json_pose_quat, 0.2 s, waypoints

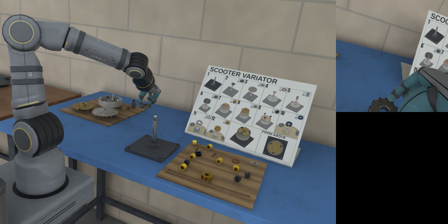R 433 -116 136, 19 38 -91, 91 -42 2, 21, tips 13 14 105, 12 57 106, 6 38 53. Base. Camera -437 -614 456, 86 40 -32, 45 -89 9
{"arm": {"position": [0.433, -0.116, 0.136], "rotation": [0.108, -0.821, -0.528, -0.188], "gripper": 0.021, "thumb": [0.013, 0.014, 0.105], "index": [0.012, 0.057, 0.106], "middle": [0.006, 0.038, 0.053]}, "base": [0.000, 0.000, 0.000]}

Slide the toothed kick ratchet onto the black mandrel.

{"arm": {"position": [0.386, -0.175, 0.153], "rotation": [0.120, -0.785, -0.581, -0.178], "gripper": 0.006, "thumb": [0.015, 0.036, 0.100], "index": [0.016, 0.037, 0.099], "middle": [0.006, 0.037, 0.053]}}
